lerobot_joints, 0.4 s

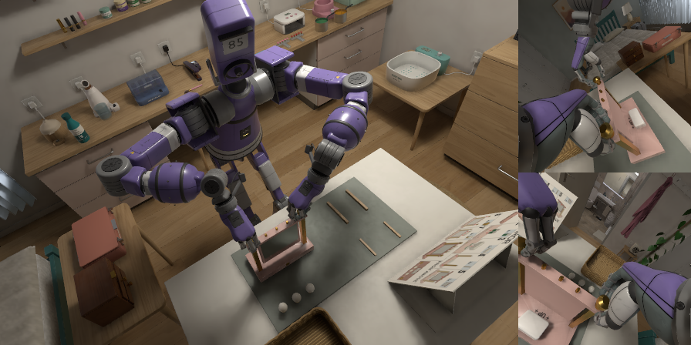R joints 138 71 -115 127 62 -66 66, 472 -252 247, 0 0 -100, 100 -4 0, 31, tips 15 24 124, 24 70 126, 6 69 125, -10 40 65. L joints 119 24 -95 90 110 -53 -25, 488 -61 247, 0 1 -100, -7 100 1, 29, tips 14 -25 124, 24 -69 125, 7 -69 125, -10 -40 64. Torso joints 459. Base. Camera 935 -371 1087, -60 26 -75, 55 82 -15
{"right_j1.pos": 137.9, "right_j2.pos": 70.6, "right_j3.pos": -115.1, "right_j4.pos": 127.1, "right_j5.pos": 62.5, "right_j6.pos": -66.1, "right_j7.pos": 65.6, "right_grip.pos": 32, "right_thumb_x.pos": 14.9, "right_thumb_y.pos": 23.9, "right_thumb_z.pos": 124.4, "right_index_x.pos": 23.6, "right_index_y.pos": 69.8, "right_index_z.pos": 125.9, "right_middle_x.pos": 6.0, "right_middle_y.pos": 69.3, "right_middle_z.pos": 125.3, "right_ring_x.pos": -10.3, "right_ring_y.pos": 39.8, "right_ring_z.pos": 64.8, "left_j1.pos": 118.7, "left_j2.pos": 24.0, "left_j3.pos": -95.1, "left_j4.pos": 90.3, "left_j5.pos": 109.9, "left_j6.pos": -53.5, "left_j7.pos": -25.3, "left_grip.pos": 31, "left_thumb_x.pos": 14.4, "left_thumb_y.pos": -24.8, "left_thumb_z.pos": 124.1, "left_index_x.pos": 23.8, "left_index_y.pos": -69.0, "left_index_z.pos": 124.9, "left_middle_x.pos": 6.5, "left_middle_y.pos": -69.3, "left_middle_z.pos": 125.2, "left_ring_x.pos": -9.8, "left_ring_y.pos": -39.9, "left_ring_z.pos": 64.2, "t1.pos": 458.7, "forward.pos": 0.0, "left.pos": 0.0, "turn_left.pos": 0.0}

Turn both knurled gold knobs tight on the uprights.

{"right_j1.pos": 136.8, "right_j2.pos": 75.4, "right_j3.pos": -113.6, "right_j4.pos": 116.7, "right_j5.pos": 90.9, "right_j6.pos": -49.9, "right_j7.pos": 6.9, "right_grip.pos": 32, "right_thumb_x.pos": 14.9, "right_thumb_y.pos": 24.1, "right_thumb_z.pos": 124.4, "right_index_x.pos": 23.5, "right_index_y.pos": 69.2, "right_index_z.pos": 125.9, "right_middle_x.pos": 6.0, "right_middle_y.pos": 69.6, "right_middle_z.pos": 125.3, "right_ring_x.pos": -10.5, "right_ring_y.pos": 39.9, "right_ring_z.pos": 65.3, "left_j1.pos": 130.0, "left_j2.pos": 24.2, "left_j3.pos": -107.0, "left_j4.pos": 105.5, "left_j5.pos": 79.1, "left_j6.pos": -46.0, "left_j7.pos": 40.2, "left_grip.pos": 31, "left_thumb_x.pos": 14.5, "left_thumb_y.pos": -24.6, "left_thumb_z.pos": 124.1, "left_index_x.pos": 23.8, "left_index_y.pos": -68.3, "left_index_z.pos": 124.9, "left_middle_x.pos": 6.5, "left_middle_y.pos": -69.3, "left_middle_z.pos": 125.2, "left_ring_x.pos": -9.8, "left_ring_y.pos": -40.1, "left_ring_z.pos": 65.7, "t1.pos": 456.8, "forward.pos": -0.2, "left.pos": 0.1, "turn_left.pos": 0.0}
